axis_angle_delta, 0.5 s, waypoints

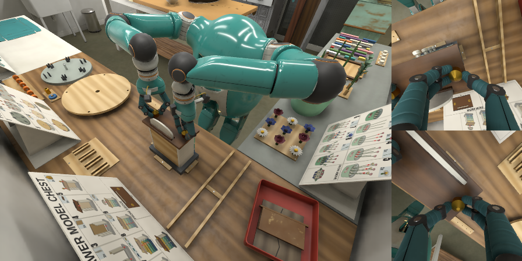R 450 -9 205, 1 0 -100, 72 -69 0, 17, tips 0 -17 145, 12 17 147, -12 17 147. L 451 141 205, 1 0 -100, 36 93 0, 16, tips 0 17 145, 12 -16 147, -12 -16 146. Base. Camera 728 418 668, -50 -42 -76, -66 75 1

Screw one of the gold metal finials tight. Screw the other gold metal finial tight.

right position: 0.2 0.0 0.1; rotation: 0.00 0.00 -1.00 68.9; gripper: 0.2; thumb: 0.0 0.8 -0.3; index: 0.0 -0.8 -0.2; middle: 0.0 -0.5 -0.1
left position: 0.1 -0.2 0.0; rotation: 0.01 0.00 -1.00 68.8; gripper: 0.1; thumb: 0.0 -0.9 -0.4; index: 0.0 0.7 -0.3; middle: 0.0 0.6 -0.2
base: 0.0 0.0 0.0
